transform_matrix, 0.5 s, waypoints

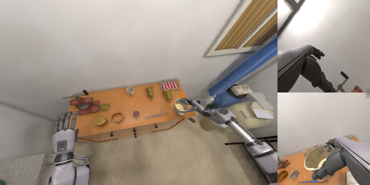R 448 -390 191, 15 86 -49, 99 -16 2, 87, tips 20 4 127, 26 109 121, 5 103 126, -15 95 122, -38 93 107. L 405 291 365, 86 16 -49, -51 20 -84, 96, tips 15 12 123, 26 -105 124, 5 -106 125, -16 -106 122, -40 -102 103. Base. Head -10 58. Camera 228 -12 852, 52 -9 -85, -17 -99 0
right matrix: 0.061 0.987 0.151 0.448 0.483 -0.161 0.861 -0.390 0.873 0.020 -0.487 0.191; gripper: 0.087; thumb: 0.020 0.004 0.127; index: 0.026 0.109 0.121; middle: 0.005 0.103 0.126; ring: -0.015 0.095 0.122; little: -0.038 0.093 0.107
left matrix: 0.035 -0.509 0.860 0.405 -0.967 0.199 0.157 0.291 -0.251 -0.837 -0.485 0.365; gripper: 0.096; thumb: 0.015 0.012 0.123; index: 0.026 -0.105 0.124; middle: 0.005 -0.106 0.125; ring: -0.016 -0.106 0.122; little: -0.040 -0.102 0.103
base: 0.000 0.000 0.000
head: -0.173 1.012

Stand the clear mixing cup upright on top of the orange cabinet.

right matrix: 0.269 0.791 0.550 0.577 0.389 -0.611 0.689 -0.488 0.881 0.029 -0.472 0.168; gripper: 0.072; thumb: 0.020 0.020 0.128; index: 0.025 0.103 0.123; middle: 0.005 0.097 0.127; ring: -0.014 0.091 0.122; little: -0.037 0.093 0.107
left matrix: 0.035 -0.509 0.860 0.405 -0.967 0.199 0.157 0.291 -0.251 -0.838 -0.485 0.365
head: -0.171 1.013
